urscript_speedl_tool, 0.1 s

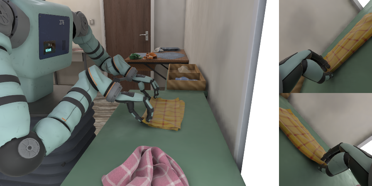R 11 276 625, 36 93 -3, 93 -36 -10, 9, tips 13 30 104, 18 50 105, 4 51 105. L 50 277 855, 35 93 -8, -91 36 20, 10, tips 13 -28 104, 18 -51 105, 4 -52 105. Base. Camera 297, 0 29 96, 100 1 0

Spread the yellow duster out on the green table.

speedl(in_tool([0.001, -0.019, -0.002, 0.32, -0.03, -0.01]), a=5) # right
rq_move(189) # right
set_thumb([0.004, -0.009, -0.005]) # right
set_index([0.000, 0.000, 0.000]) # right
set_middle([0.000, 0.009, -0.001]) # right
speedl(in_tool([-0.001, 0.014, 0.001, -0.32, -0.02, 0.00]), a=5) # left
rq_move(188) # left
set_thumb([0.000, 0.000, 0.000]) # left
set_index([0.000, -0.011, -0.003]) # left
set_middle([0.000, -0.014, -0.003]) # left
set_base([0.000, 0.000, 0.00])
